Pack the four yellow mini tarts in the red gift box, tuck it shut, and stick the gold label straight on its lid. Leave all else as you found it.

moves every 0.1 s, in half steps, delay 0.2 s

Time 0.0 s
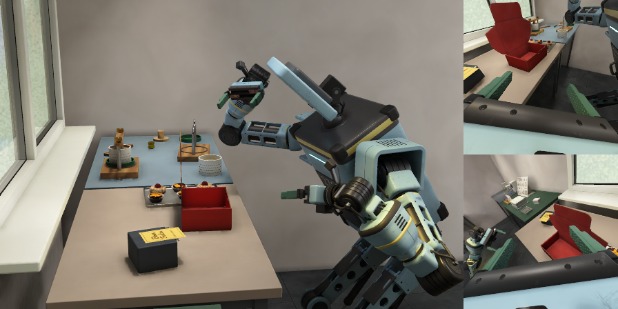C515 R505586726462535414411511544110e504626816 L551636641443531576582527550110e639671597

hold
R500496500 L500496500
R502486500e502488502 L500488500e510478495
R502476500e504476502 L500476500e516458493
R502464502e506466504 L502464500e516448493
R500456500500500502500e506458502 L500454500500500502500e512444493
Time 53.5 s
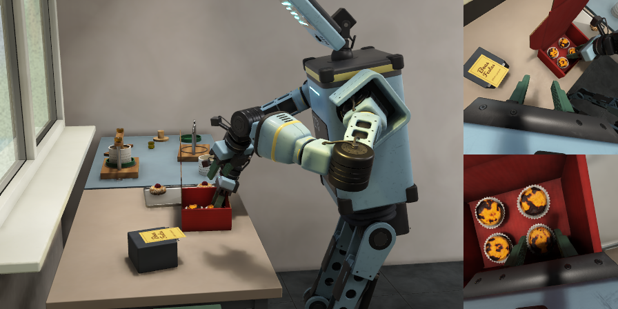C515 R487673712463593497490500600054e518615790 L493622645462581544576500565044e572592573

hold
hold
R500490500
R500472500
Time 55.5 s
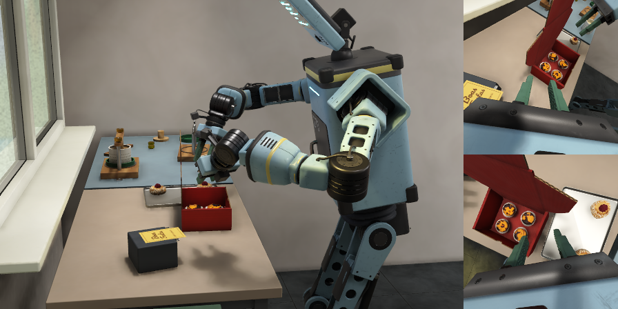C515 R475636735470589465429503570051e524593824 L482627649466559573588494546032e570602576

R479476544496462504497 L470516511526518513500
R479476546498462504500 L468516511526520513500
R477478539498464504497 L468516511526520513500
R473484529496464504500 L470514511528520513500
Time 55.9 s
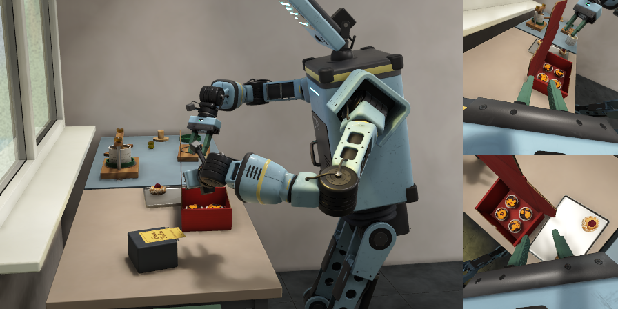C515 R471631743478587456414503550045e527591830 L477630652471542586594494534029e567610581

R466500515496462504497 L470514509526518511500
R454516495498464504500 L472514507524518511500
R454524483498470502497 L476512505522514511500
R466520483498478502500 L484508506516510506500
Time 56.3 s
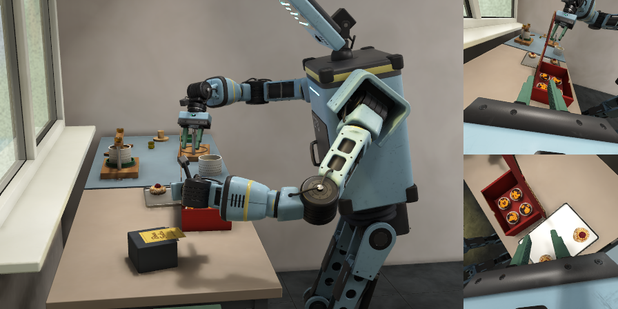C515 R465629748488585449403502525039e528590830 L470633654482521596598496519029e557620592

R480512490500488502497 L492504504508506504500
R492504498
R498502500500498502500 L500502500500500500500
hold
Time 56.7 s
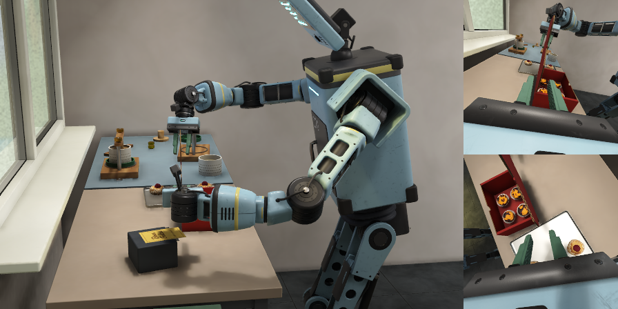C515 R458633745495585447401501511033e522592822 L467635655488510599599500512029e550623600

hold
hold
hold
R500506482 L498500512
R501514464 L495502526500502500500
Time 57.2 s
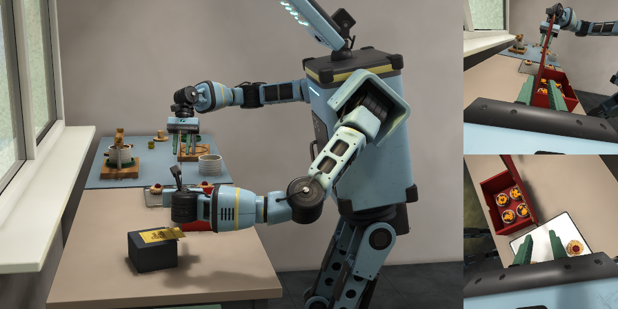C515 R458633745495585447401500510033e522593821 L467635655488510599599500512029e550624601

R501520450500500498500 L493504540
R501522444 L493504544500502498500
R503520452 L495502538
R503512466 L495502526500502500500
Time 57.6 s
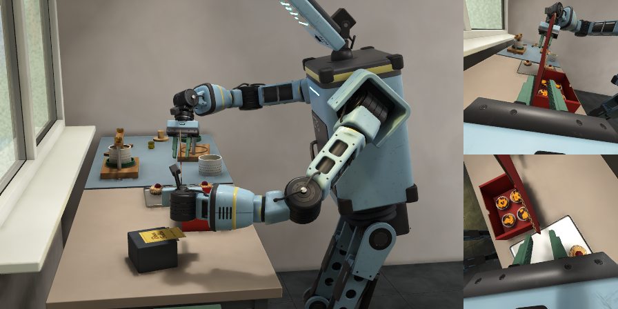C515 R458635739495585447401501510033e520594817 L466635660489510599599500511029e548624603

R500504482 L498502514
hold
hold
R500500500498500500492 L500500500500500500492
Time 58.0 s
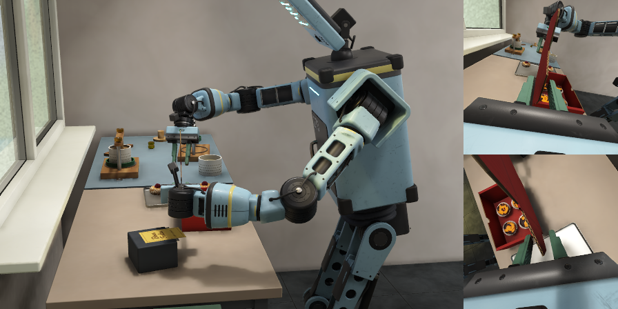C515 R458638731495585447401501510033e518596812 L465636666490510599600499510029e547625605

hold
R500500500500500500492 L500500500500500500492
hold
R500500500500500500492 L500500498500500500494
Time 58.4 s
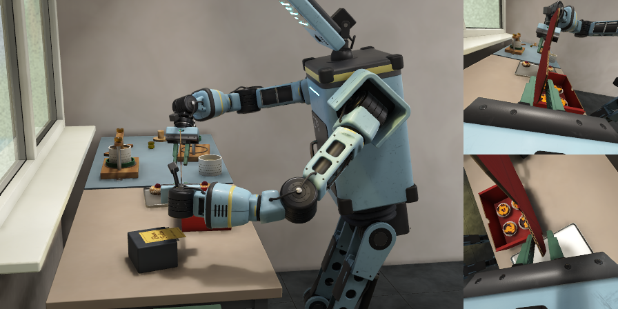C515 R458638731495584446401501511020e518596813 L465636666490511599600499510015e547625606

hold
L500500500500500500497
hold
hold
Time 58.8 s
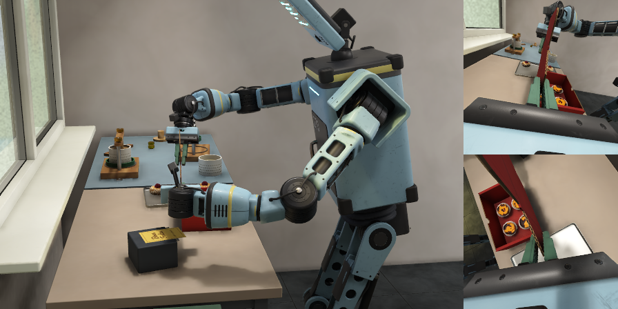C515 R458638731495584446401501511012e518596813 L465636665490510599600499510006e547625605

hold
R502500500500500500503 L500500500500498500497
R504500500500508500500e502492508 L502500500500490500500
R504500500500516500495 L506500502500482500500
R506498500500518500500 L510500500500478500500
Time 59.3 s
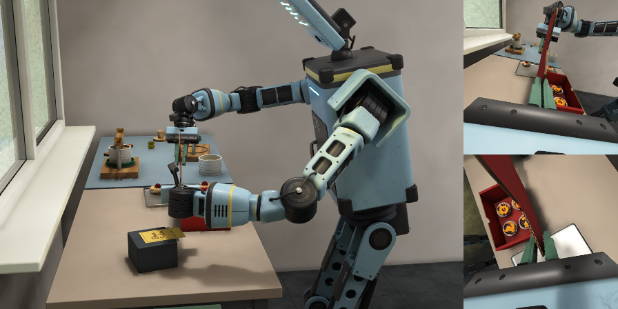C515 R458638731495584446401501511015e518596813 L465636666490510599599499510002e547625605

R508500500500520500500 L510500502500476500500
R508500500500526500497 L510502502500472500500
R510500498502532500500 L510502504500468500500
R512500500502534502505 L512502504500466500500
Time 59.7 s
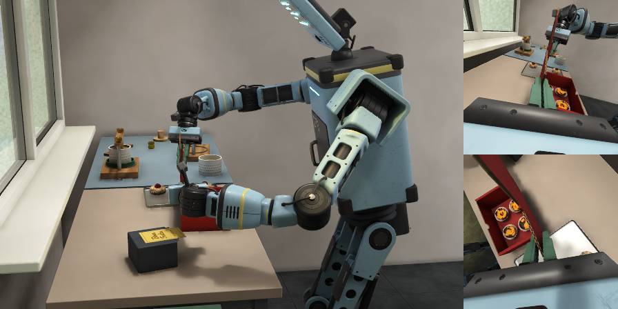C515 R460638731488584448403501524010e519595816 L467636666474511596597500526002e556628600

R512500498502534502500 L512502502500466500500
R510500498502536500500 L512502504498466500500
R510500496502536500500 L510504506498466500500e535482469
R510500494502534500500 L510504508498466500500
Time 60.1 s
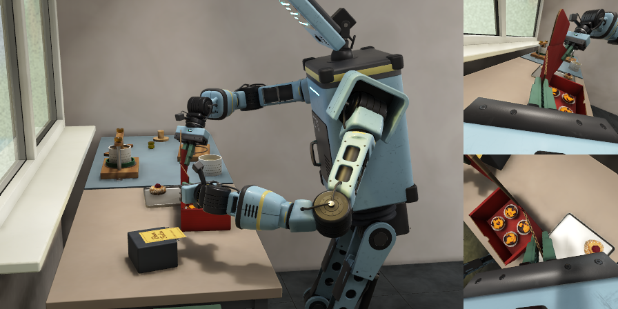C515 R462638731475585453411500546008e521594819 L469636667451510587587501549002e568631595

R510500494502534500500 L510502510498468500500
R508500496500526500500 L510500516498478500500
R506500494500518500500 L506502510498486500500e457414459
R504500494500516500500 L502502500498486500500
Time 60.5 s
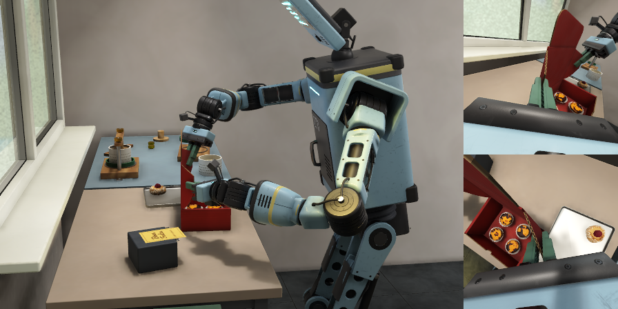C515 R465638730463585463428499569008e521594819 L471636669428509569570501572002e571620585

R504500494500514500500 L502502498498486500500
R506500496500516500500 L502502498498484500500
R508500494500524500500 L504504504498476500500
R508502492500532500500 L506504508496468498500
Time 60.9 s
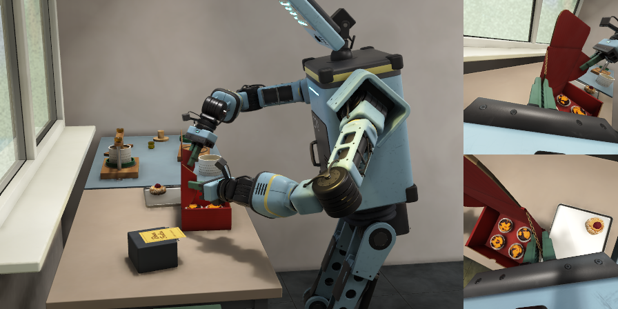C515 R465638730459585467436499577008e520595818 L472636670422509562563501578002e566611582

R508502492500534500500e489500476 L508506510496466496500
R508502492500532500500 L508508512494466494500
R508502492500532498500 L506508512494466492500
R510504490500524500535 L508510512494468490500e463524535
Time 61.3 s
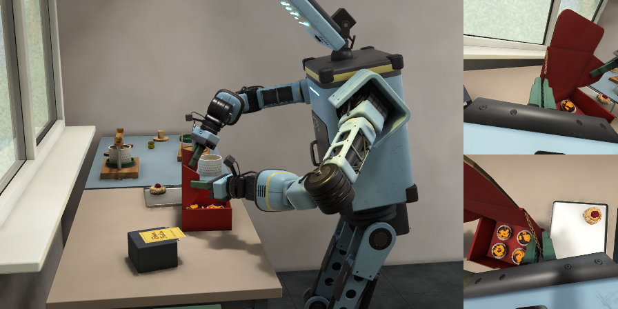C515 R467638728452585477456499590008e518596813 L474636671409510540541501591002e560612585

R516506482498498504500 L508514512494472488500
R521506474496476506500 L510516512494474486500
R523504473494466508500 L512520512494474484500
R523504475494464508500 L514524514496476482500
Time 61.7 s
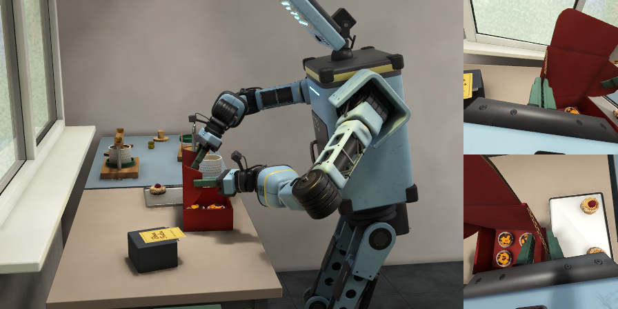C515 R470639725449584480463499593040e518597811 L475636673402512517517501599002e554618593

R518506486494466510500 L514528512498480482500
R516506492492464510500 L516532512498484480500
R514506496490464510500 L516536512501486478500
R514508498490466510500e523498539 L518540512503486476500
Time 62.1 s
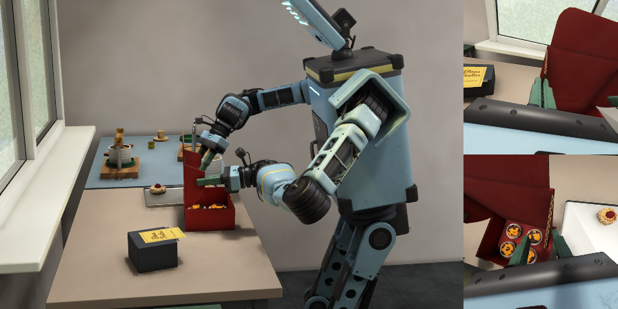C515 R474640721450579464441500581044e521599817 L477636675401513498498501600002e550625602

R516510500492468506500 L520544510505492476500
R516510500494472504500 L522548509505498476500
R518512500494474504500 L522552509505500474500
R516512502496474504500 L520556508505500474500
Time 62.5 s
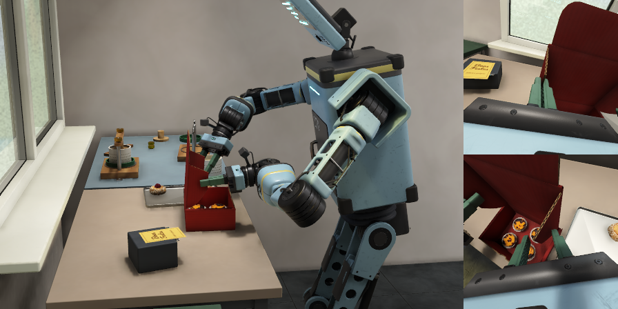C515 R477641721455574449425500566044e525599823 L479637676402513489488500599002e549628607

R514514504498478502500 L518558506
R510514504498482500500 L514560506505502476500
R510514504500482498500 L512562506
R510514504500484500500 L510564504
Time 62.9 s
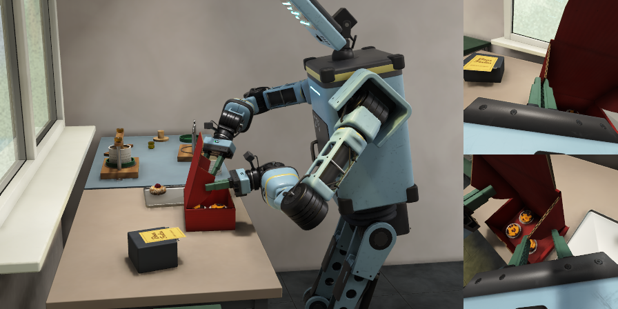C515 R481644722463571440414500551044e528599827 L484641676402513487486499599003e551631608

R506512502500488500500 L504562502503508474500
R504512500502492498500 L502560500499510474500
R502512500502494498500 L500558500497508476500
R502510502502494500500 L500554500497508476500
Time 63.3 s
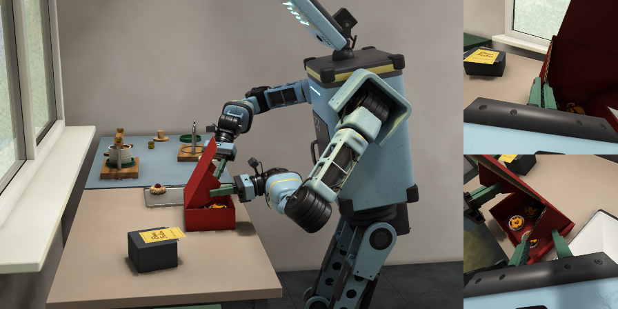C515 R484648724471571436409500541043e529598829 L487646677402514488488499599003e553633607

R500506502 L498548500
R498502500500498500500
L498536502501502476500
R496500498
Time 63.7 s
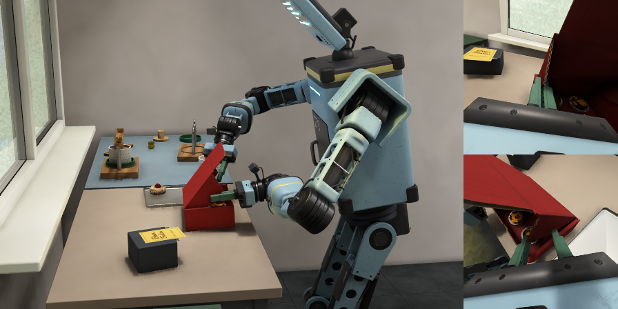C515 R485650724473572436408500538044e530598829 L487650676401514491491501600002e554632606

hold
hold
R496494516502498502500
R495486532504496504522
R493470542506492506500
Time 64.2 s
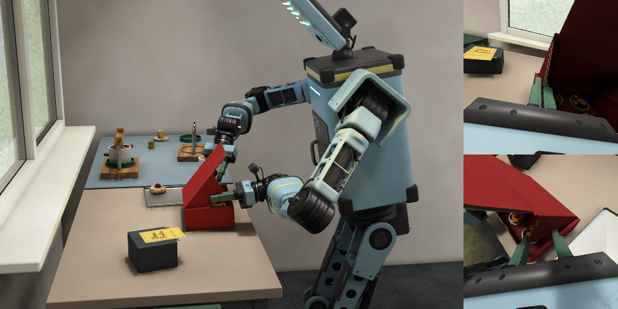C515 R485650724474572436407500538043e530597830 L487650676402515491491502600002e554632606

R489454544508490510500e515458530
R481432526512486514500e502450516
R478416505514482516500e488450500
R474404493516482518500e480448490
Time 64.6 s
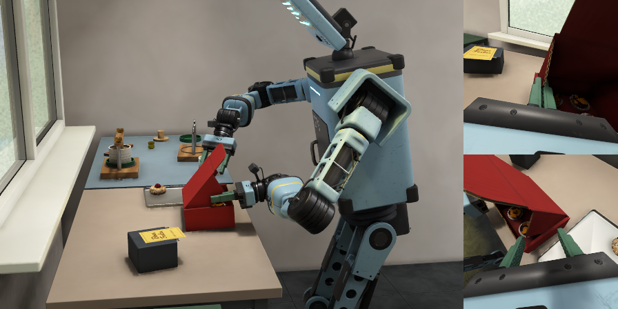C515 R484641733472573438406491532066e533589835 L487650676402515491491502600002e554633606

R474402489516482520500e478448483
R476406481516482520500e475450475
R479416467516480520500e469452465
R487442446516482518500
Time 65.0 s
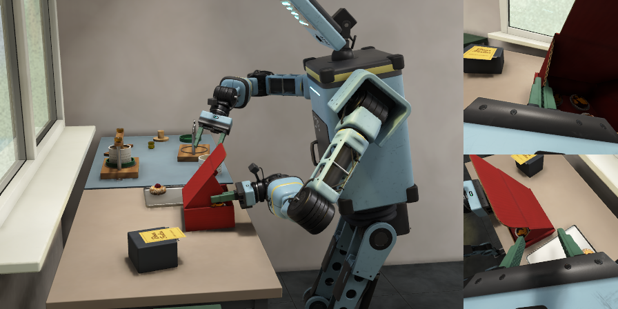C515 R479620731470576442405474516066e528578832 L487650676402515491491502600002e554633606

R498466424514484516500
R506492408512486514500
R510510402510488514500
R514518408508490512500
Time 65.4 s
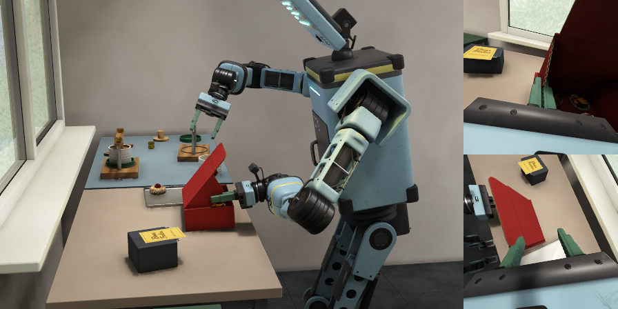C515 R478608718467578446408461500066e518572819 L487650676402515491491502600002e554633606

R514518422506492508500e472492429
R515518450504496504500
R519520474502498502500
R522528493
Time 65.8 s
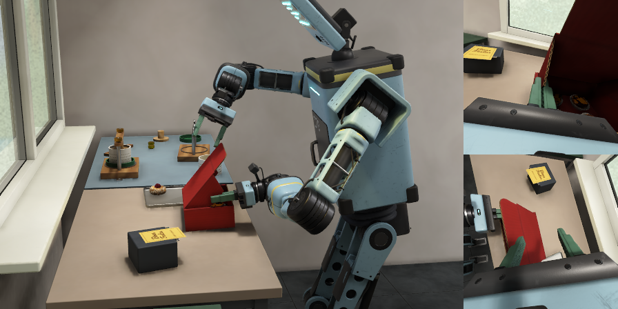C515 R482611700464578449412454491066e512570804 L487650676402515491491502600002e554632606

R524532501
R520534504500500500500
R516538504
R510542502
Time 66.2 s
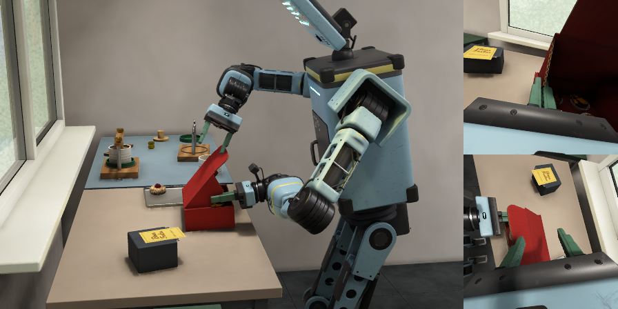C515 R487616698464578449412453491065e512572803 L488651676402515491491502600002e555633606

R504542502
R500542502
R496544502
R490546500
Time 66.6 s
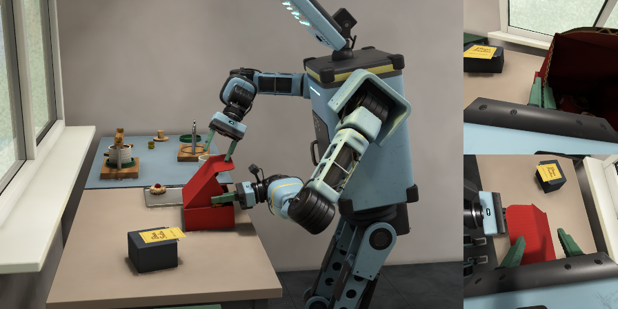C515 R490623698464578449412453491065e512578804 L488651676402515491491502600002e555633606

R486548500
R478544499
R472540499
R464534497e498508492
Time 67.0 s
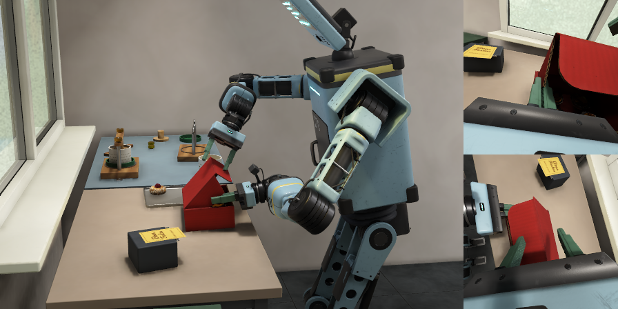C515 R488631698464577448412453491065e512583803 L488651676402516491491502600002e555633606

R464528497
R488510500
R518498504
R528488505500500498500
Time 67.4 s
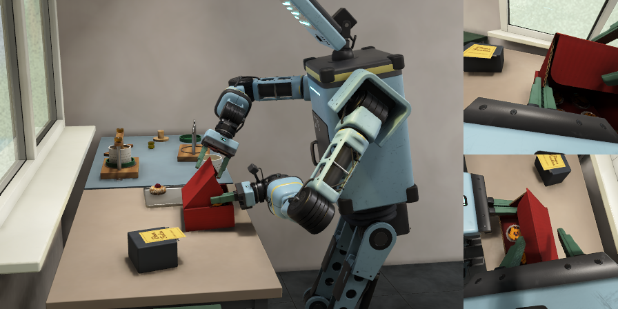C515 R482636698464578449412453491066e512584802 L487651676402517491491502600002e554632606

R526484505502500496500
R524480505502500494500
R522480505500500492500
R514488502
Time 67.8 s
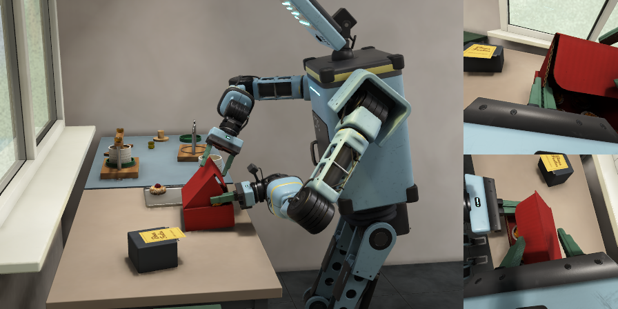C515 R489633698466579449411455490065e512582803 L487651676402517491491502600002e554632606

hold
R498502500
hold
hold
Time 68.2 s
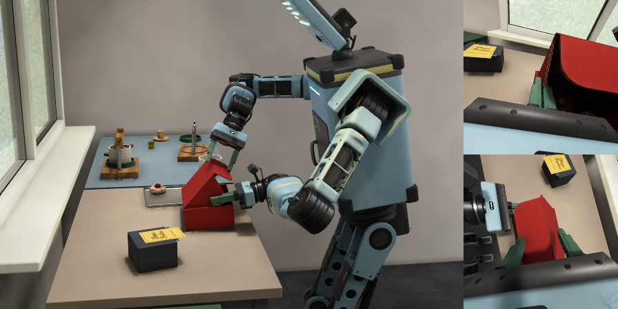C515 R492630699468580449410458490066e512581804 L487651676402517491491502600002e554632606

hold
R496502500
R494504500
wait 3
L498524502500502484514
hold
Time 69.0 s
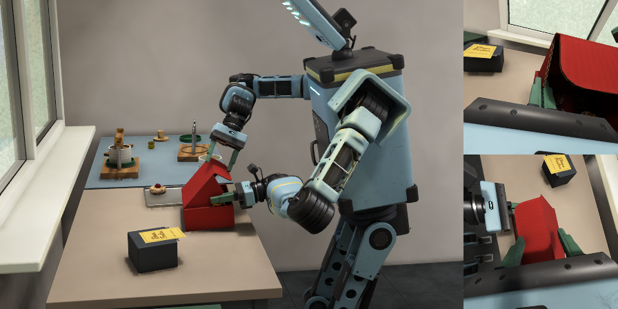C515 R491631699468580449410458490066e512581804 L487651676402517491491502600002e554632606

hold
L496500502502500494500
hold
hold
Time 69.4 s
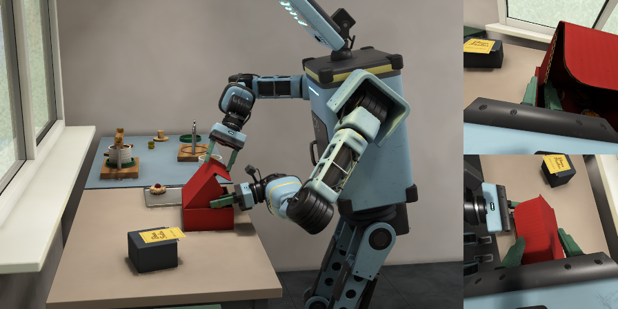C515 R491630699468580449410458490065e512581804 L487654677403523491492502600016e554632606

L510502502
L526502503e504502498
L542502503e510504496
L552500503e516508496
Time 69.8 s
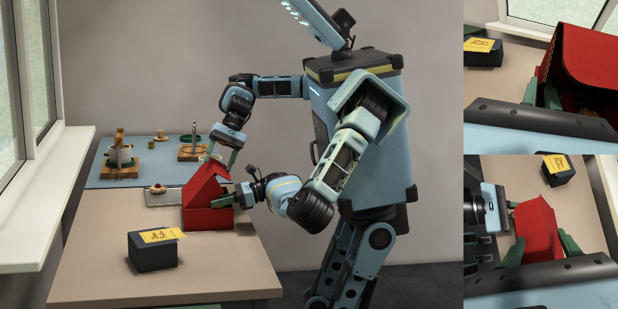C515 R491630699468580449410458490065e512581804 L488654677403524491492502600016e554632606

L546500493500504496500
L525498475502508492500
L503496454504514488500
L491494436504520482500
